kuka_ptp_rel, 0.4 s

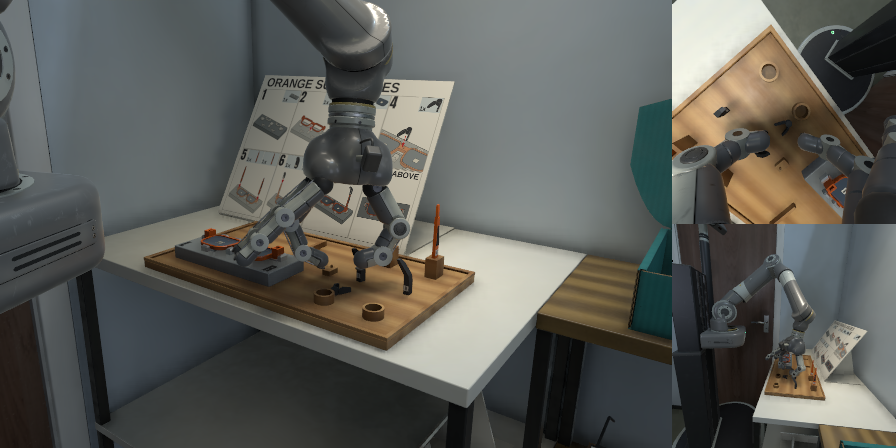R joints -13 42 -58 121 21 58 157, 373 -258 46, -21 0 -98, -49 87 10, 33, tips 0 -29 158, 30 125 157, 0 27 160, -30 125 157. Torso joints 734. Camera -272 -459 305, 91 29 -29, 31 -95 1

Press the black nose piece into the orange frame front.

PTP_REL {A1 -0.43, A2 1.12, A3 -0.44, A4 0.12, A5 1.57, A6 0.03, A7 -1.10}
GRIP(32.7)
